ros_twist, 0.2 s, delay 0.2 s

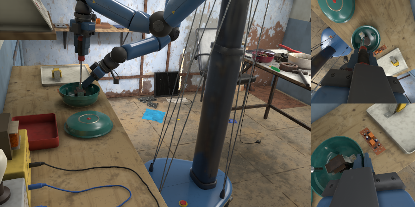R 531 -178 857, 65 -28 -71, -42 -91 -2, 11. L 558 -71 1047, 6 0 -100, 66 -75 4, 30. Base. Camera 710 1100 1350, -36 -84 -41, -93 36 8

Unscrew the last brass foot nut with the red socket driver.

right_twist: {linear: {x: 0.000, y: 0.000, z: 0.000}, angular: {x: 0.00, y: 0.00, z: 0.00}}
right_gripper: {position: 0.000}
left_twist: {linear: {x: -0.001, y: -0.085, z: 0.002}, angular: {x: 0.10, y: 0.02, z: -1.97}}
left_gripper: {position: 0.000}
cmd_vel: {linear: {x: 0.000, y: 0.000}, angular: {z: 0.00}}
